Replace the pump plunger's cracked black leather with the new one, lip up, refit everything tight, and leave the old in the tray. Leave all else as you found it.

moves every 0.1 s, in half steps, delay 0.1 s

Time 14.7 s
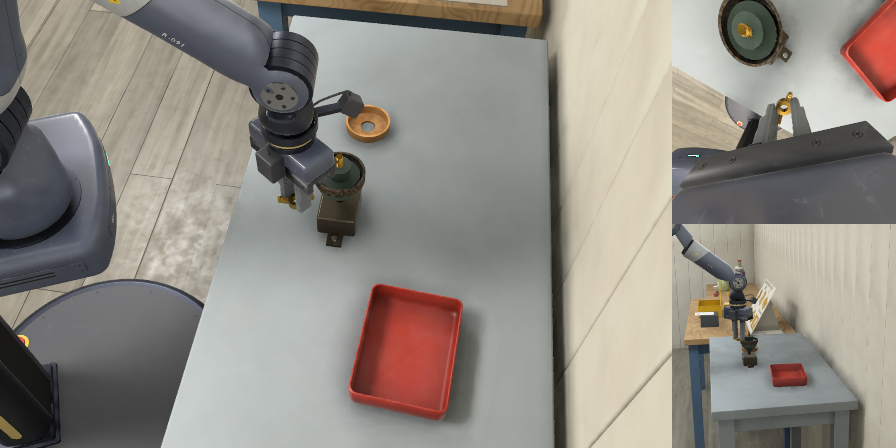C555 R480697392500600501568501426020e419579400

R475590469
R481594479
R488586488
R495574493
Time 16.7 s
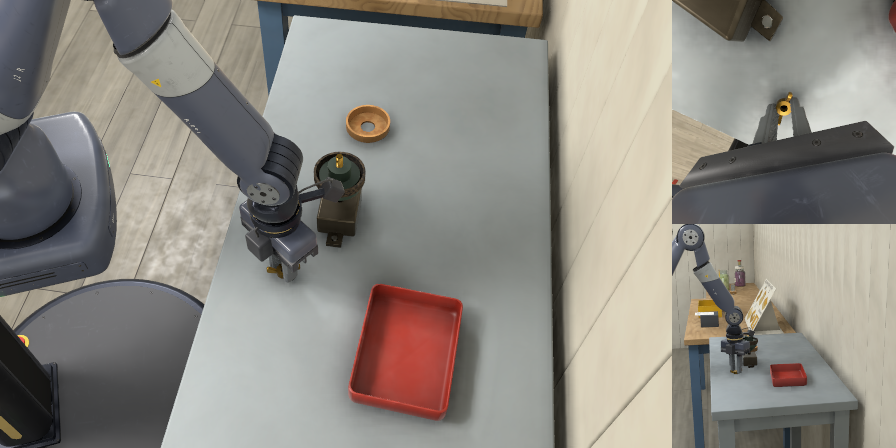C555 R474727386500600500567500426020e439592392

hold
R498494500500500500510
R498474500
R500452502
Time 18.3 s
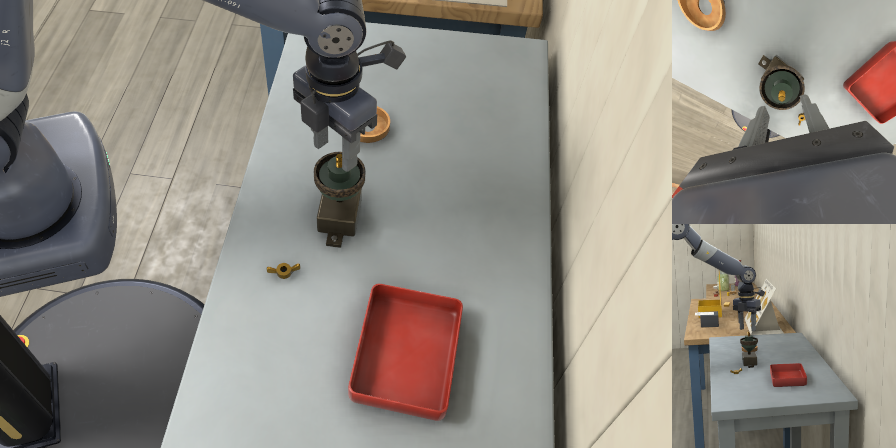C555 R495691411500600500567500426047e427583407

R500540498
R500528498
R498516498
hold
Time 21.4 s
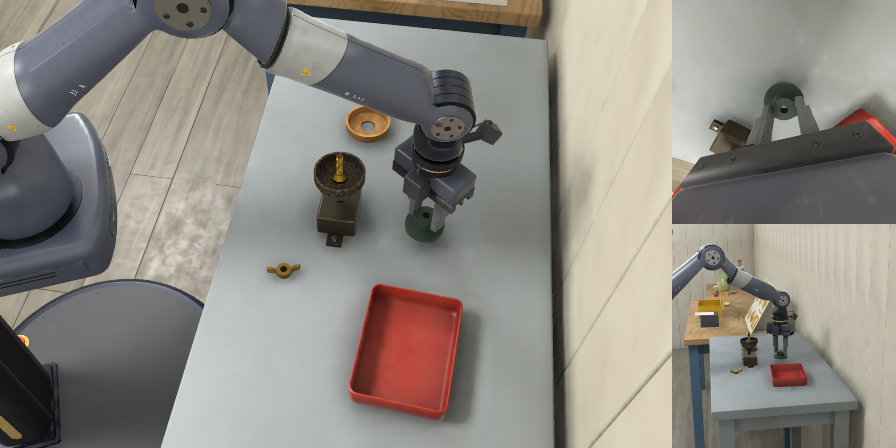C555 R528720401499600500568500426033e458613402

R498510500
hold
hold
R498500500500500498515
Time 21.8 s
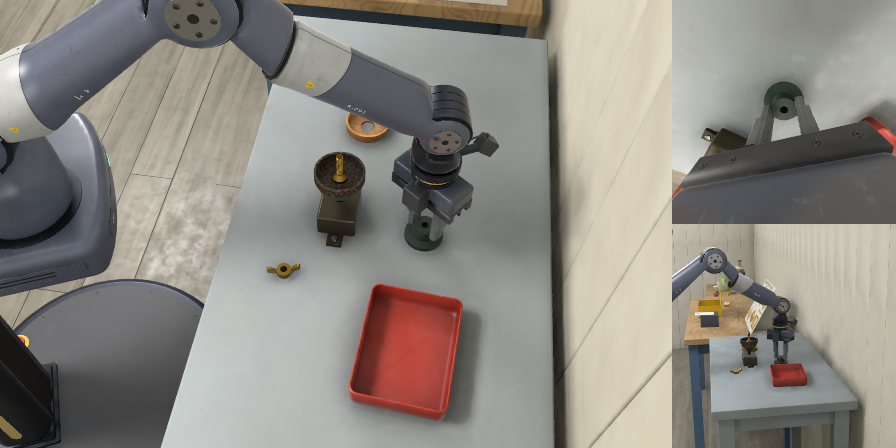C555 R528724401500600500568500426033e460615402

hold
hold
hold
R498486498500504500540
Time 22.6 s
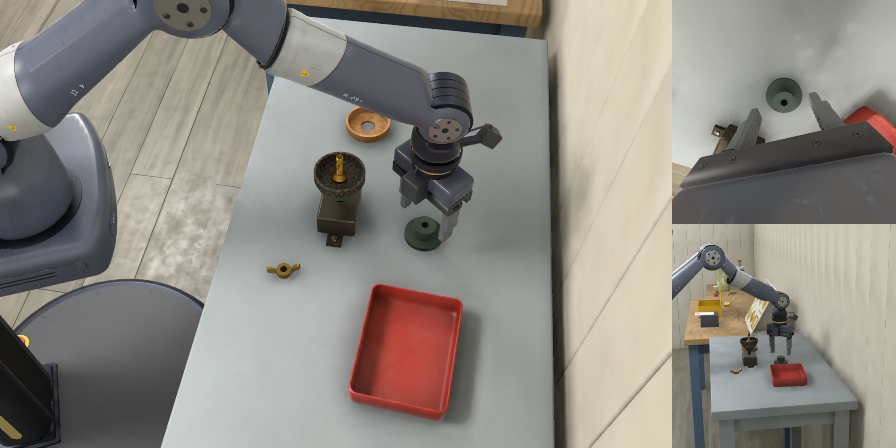C555 R528716401500600500561499421075e457610402

R450408517500528500500
R434422522502528502500
R419434524502528502500
R413454527500528502500
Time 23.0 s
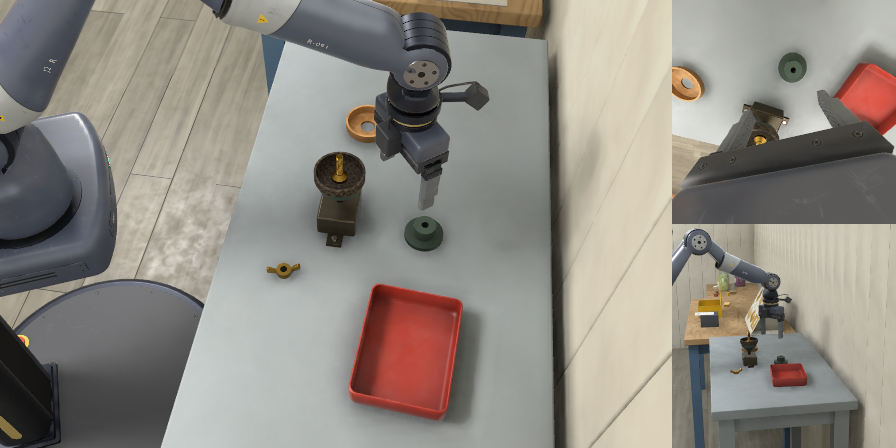C555 R517697405500600500544500410092e444595404

R409472529500528500500
R425492523500528500500
R449510513500528502500
R475536508500524502500
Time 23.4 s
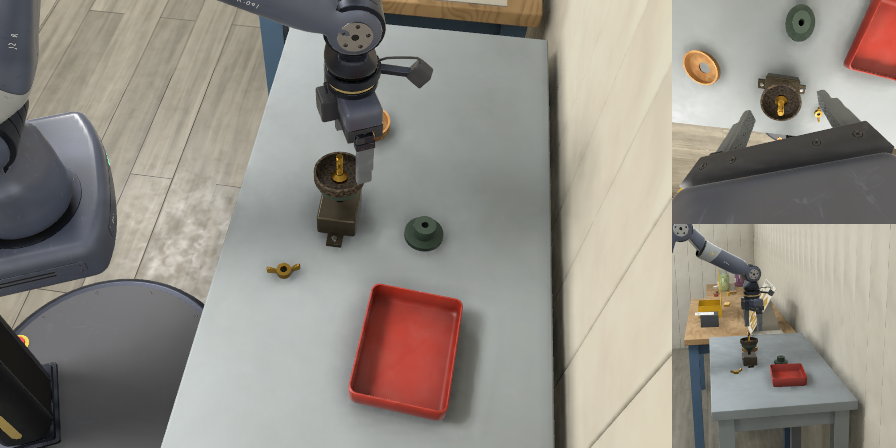C555 R501690410501600500526500403092e429584406

R490560503500520502500
R498562500500514500500
R500548498
R500524498
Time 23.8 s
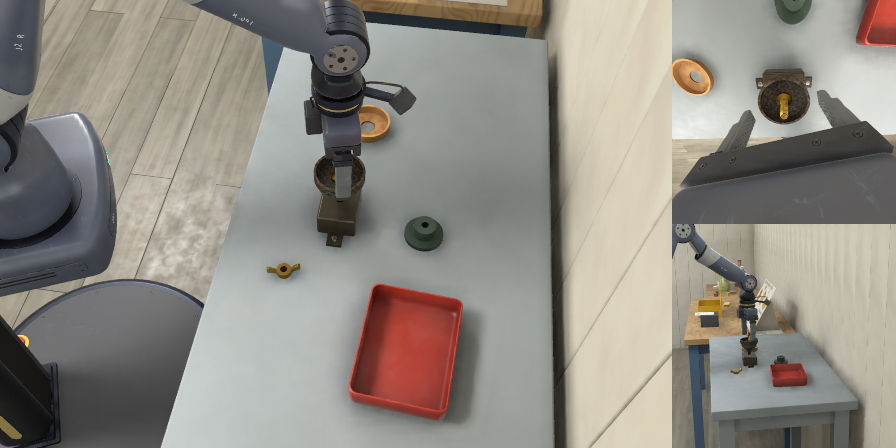C555 R496701412500600500508500400092e432586407

hold
R498500500
R498500500500500500476
hold
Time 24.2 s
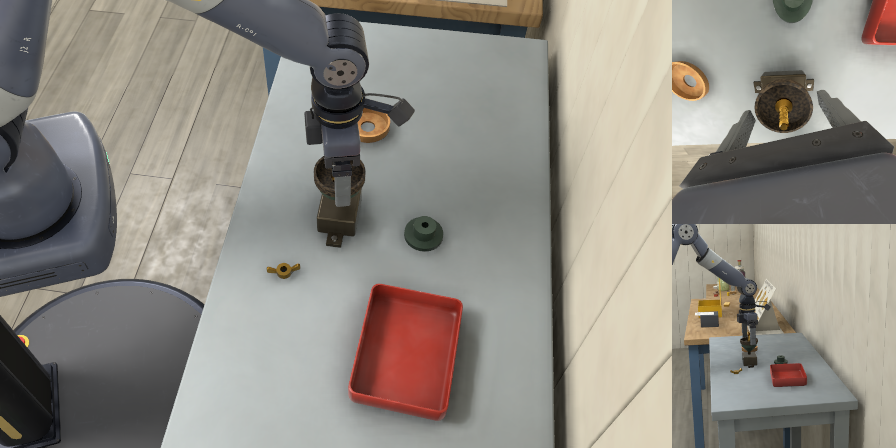C555 R496704412500600500507500400092e434587407

hold
hold
hold
hold
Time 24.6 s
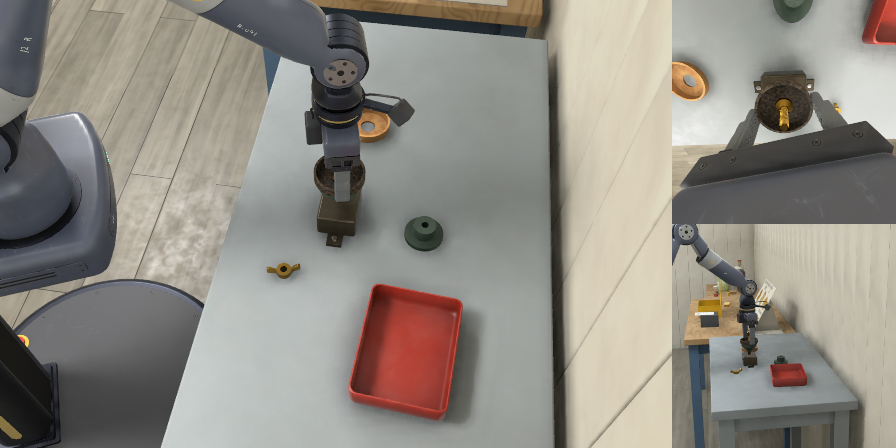C555 R496704412500600499507499400074e434588407

hold
R498498498500500500490
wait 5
R500474500
R500450500
R498434498
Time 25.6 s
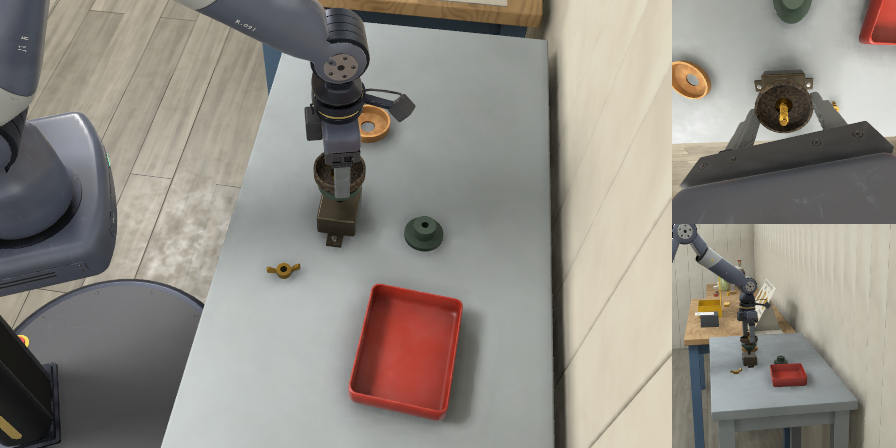C555 R496702412500600499507499400074e433587407

R499432496
R505446479
R514466460
R524486432
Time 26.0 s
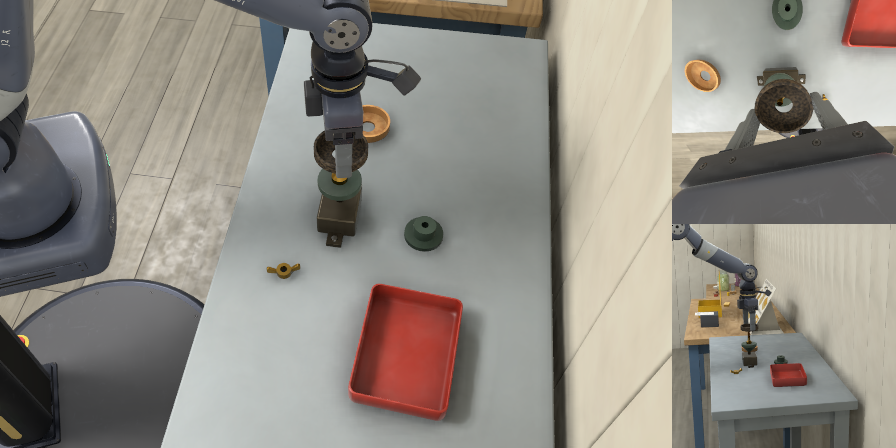C555 R497688409500600500507500400074e426583406

R532502413
R535514404
R536520402
R535528404
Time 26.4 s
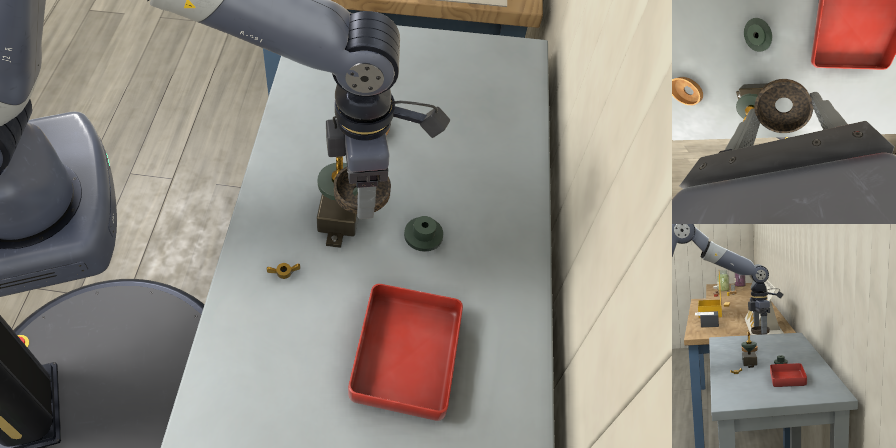C555 R503689393500600500507500400074e431586399

R535532404
R535536408
R533540410
R532546413
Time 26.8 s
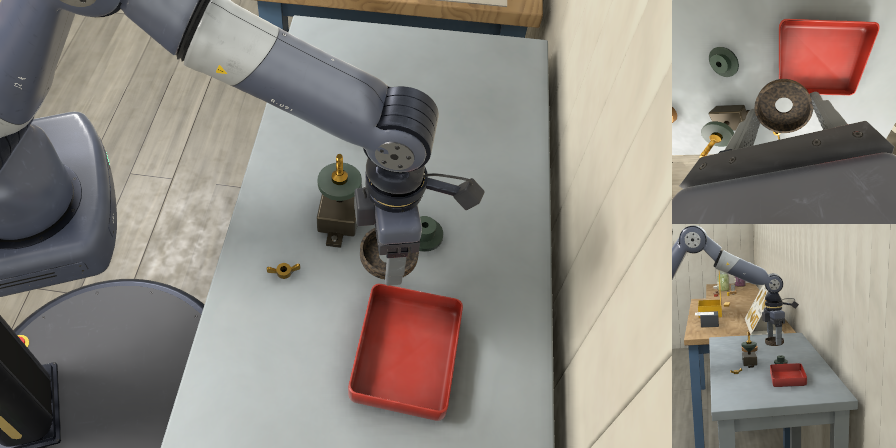C555 R512697369499600500507500400074e440594389

R528550417
R523550434
R516544455
R509532477
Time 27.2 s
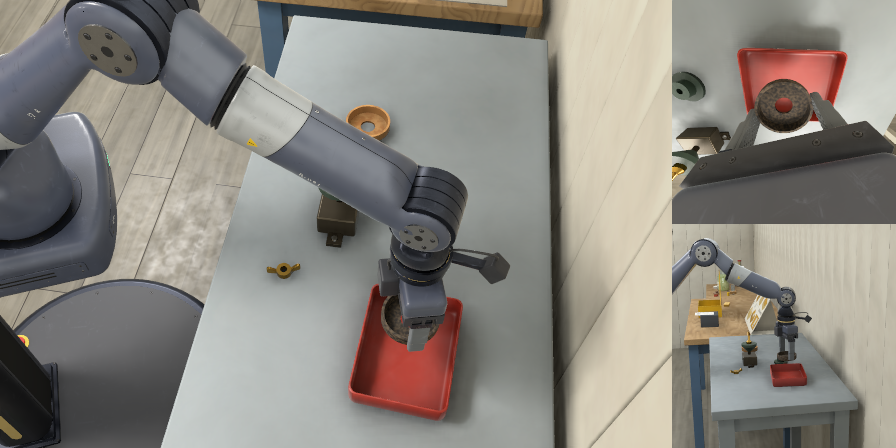C555 R518708353500600500507500400074e449605379

R503520492
R500508498
hold
hold
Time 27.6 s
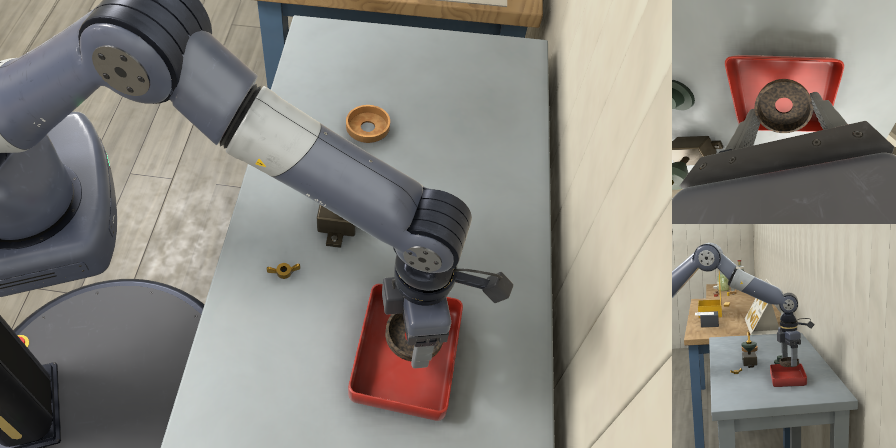C555 R519712351500600500507500400074e451609377

hold
hold
hold
R498498502
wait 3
R498518500
R498538500
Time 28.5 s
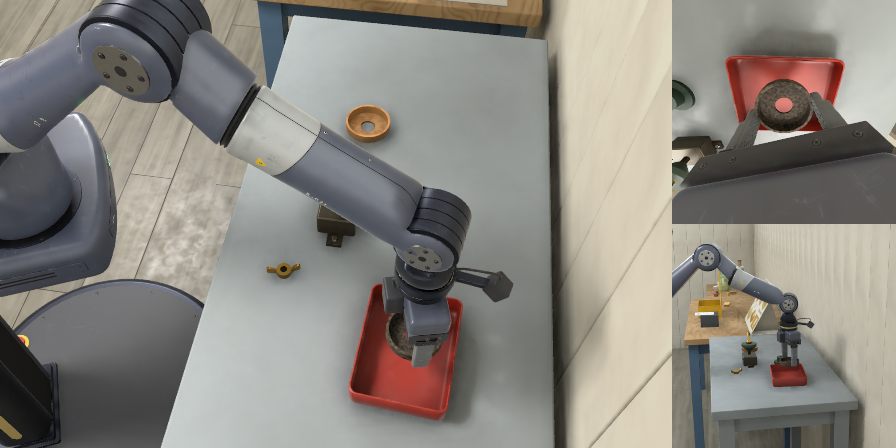C555 R519712351500600500507500400074e451609377

R498552500
R498556500
R498544500
R498524500
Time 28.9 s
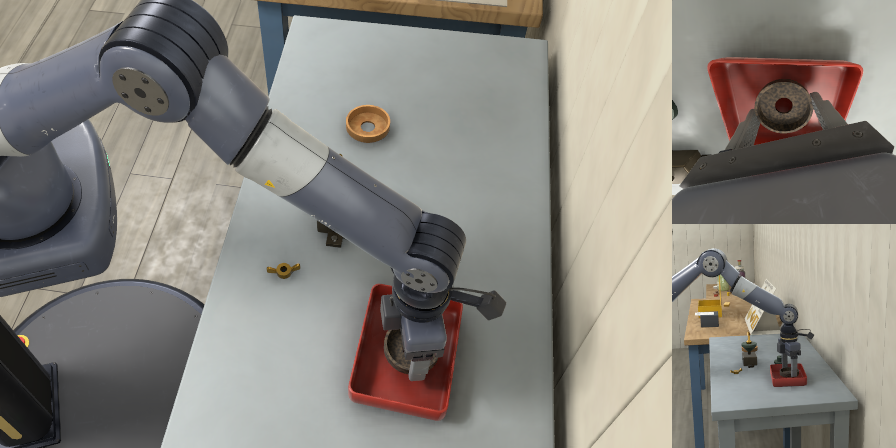C555 R519724351500600500507500400074e454615376

R498510500
hold
hold
R498498500500500500518
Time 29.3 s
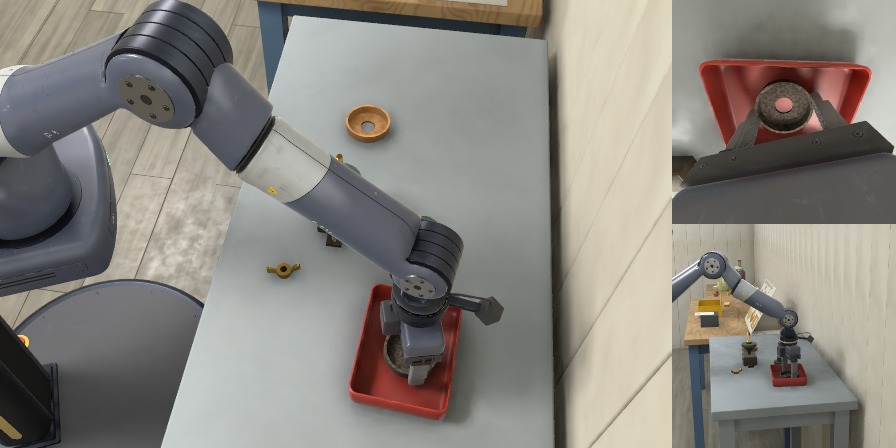C555 R519726351500600500507500400074e455617375

hold
hold
hold
R498494500
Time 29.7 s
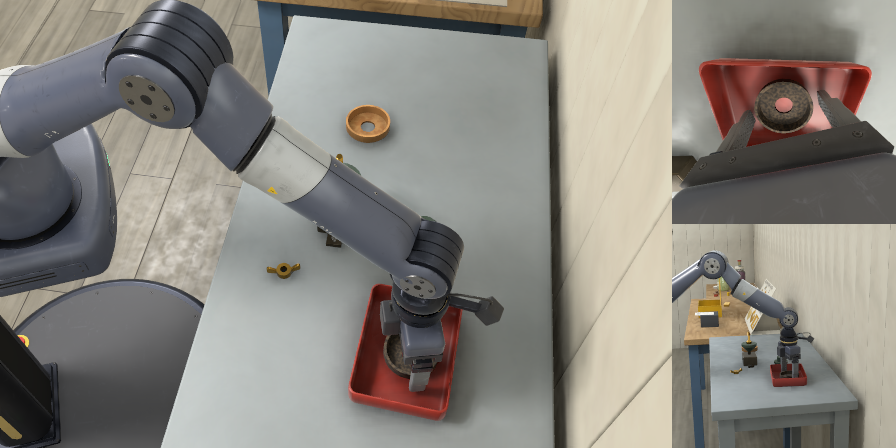C555 R519726351500600500507500400092e455617375

R498472500
R498450502500500500506
R498440514
R496442531
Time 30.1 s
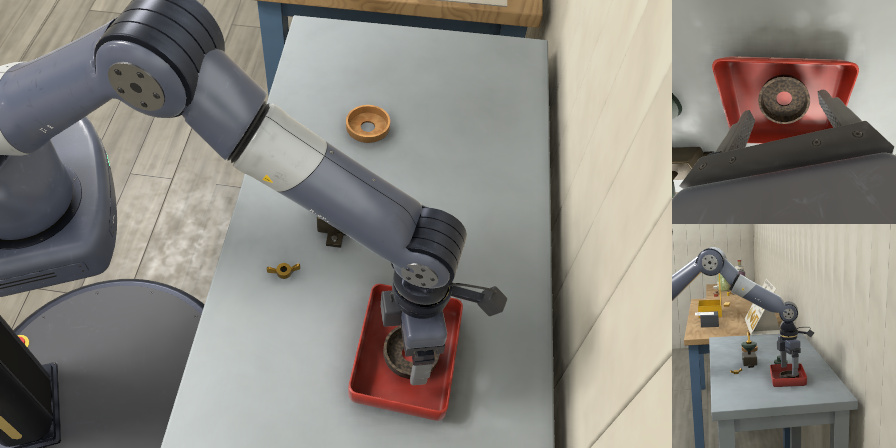C555 R519719352500600500507500400097e454613376

R492450560
R489462589
R489476603
R489486609
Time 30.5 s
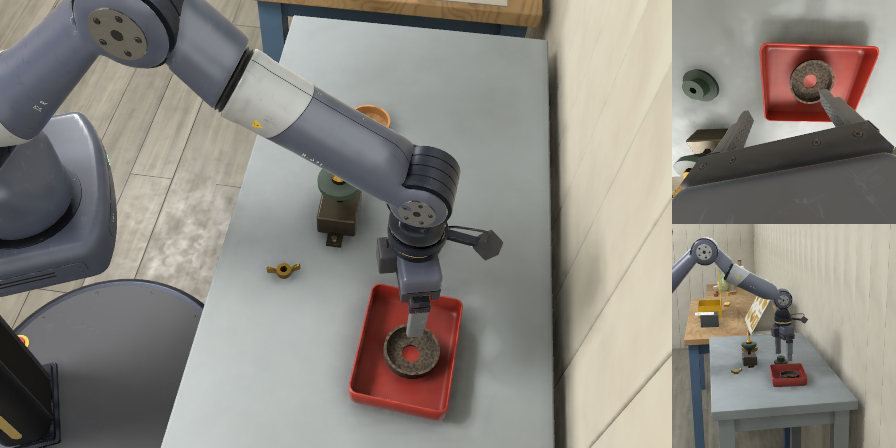C555 R518709367500600499507499400098e450605384

R490492611
R489494607
R489496609502500500500
R488500611
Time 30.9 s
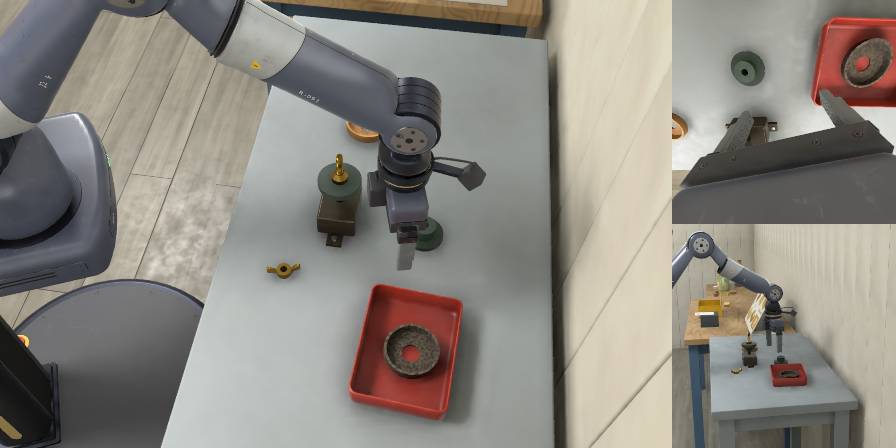C555 R516708391500600499507499400098e448599396

R489502607
R489504607
R489504607
R489506607
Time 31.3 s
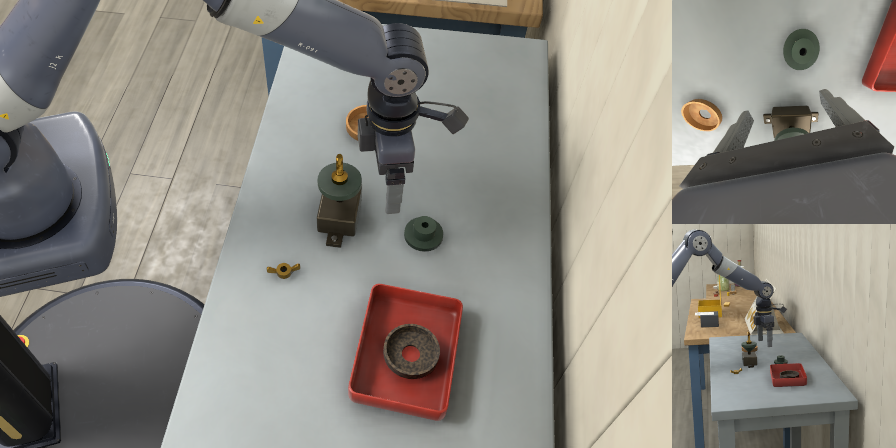C555 R514709415500600499507499400098e447598408

R490508611
R489510609
R489512607
R489516603
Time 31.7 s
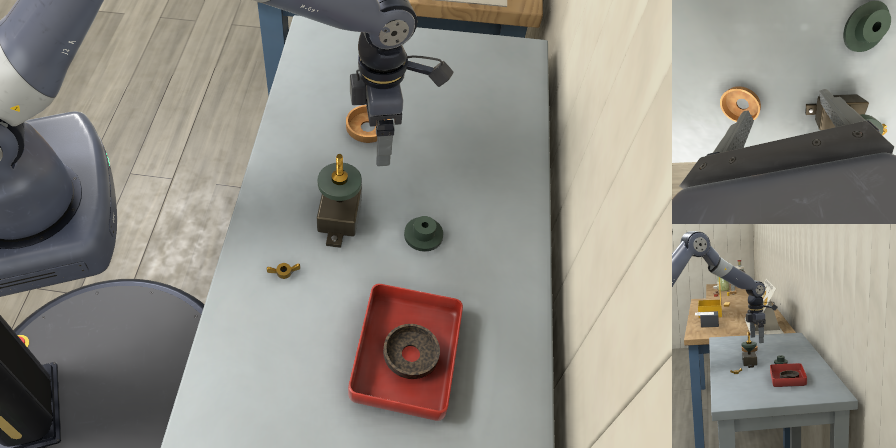C555 R512711439500600499507499400098e447600420

R491516592
R492516572
R494512543
R495508523
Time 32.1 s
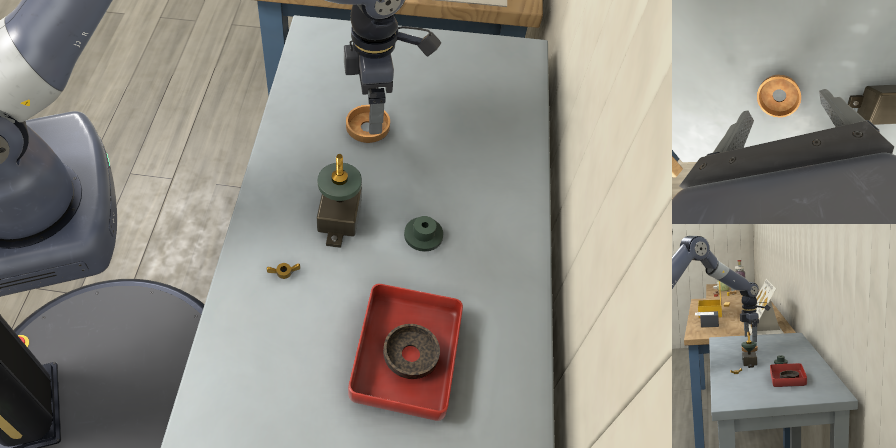C555 R510715457500600499507499400098e447605430

hold
R498500500
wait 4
R499498496
hold
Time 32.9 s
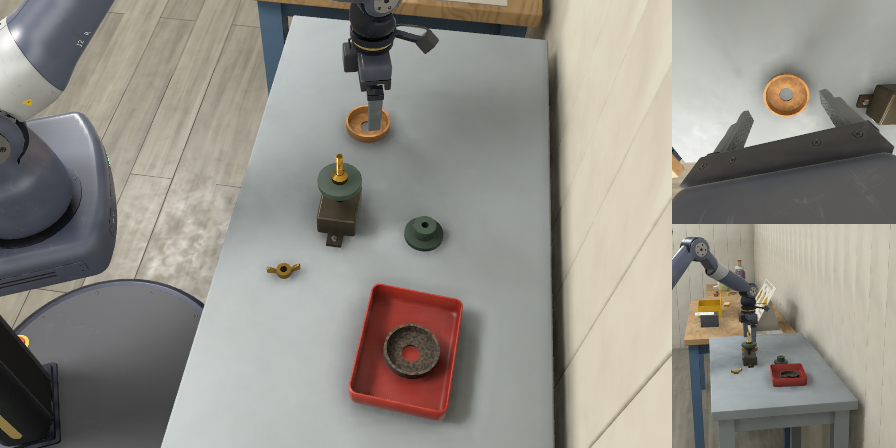C555 R510716459500600500507500400098e448606432

R499498496
hold
hold
hold
R495514497500500500494
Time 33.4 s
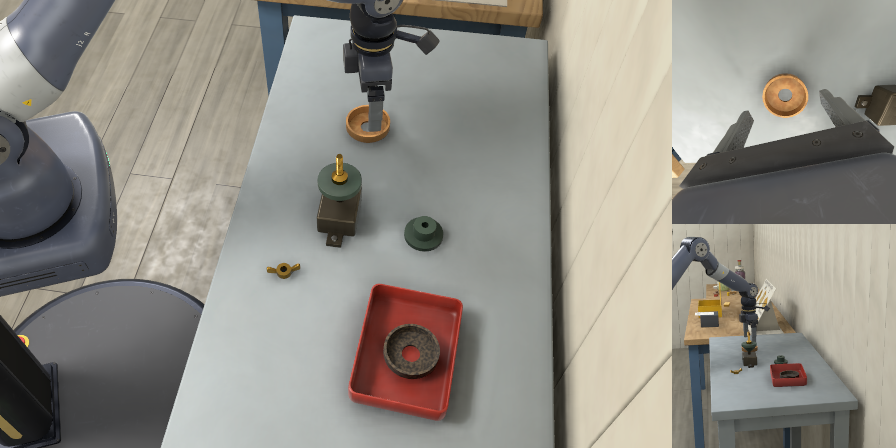C555 R510716459500600500507500400098e448606432

R493530495
R493542495
R497544496
R498534498
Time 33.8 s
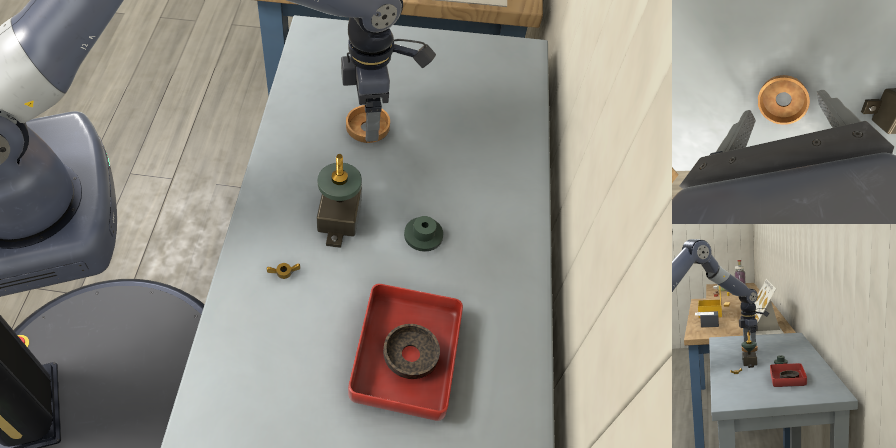C555 R509722458500600500507500400092e449608432

R500518500
R498508498
hold
hold
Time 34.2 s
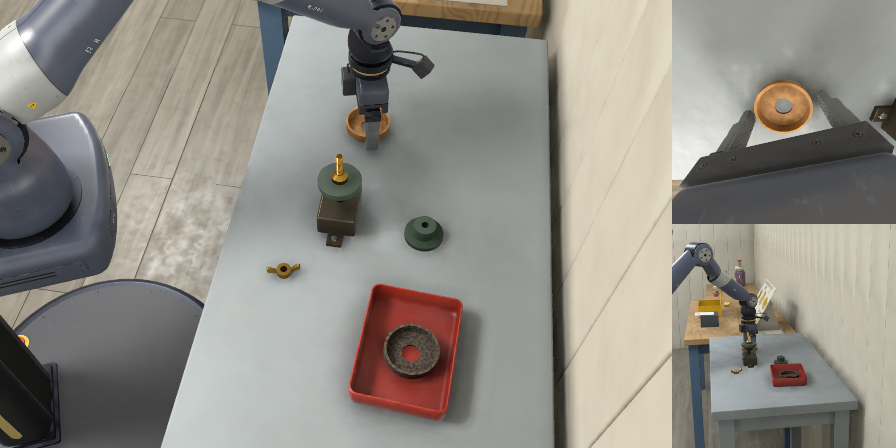C555 R509727458500600500507500400092e451611433

R500498500500500500476
hold
R498498498
hold
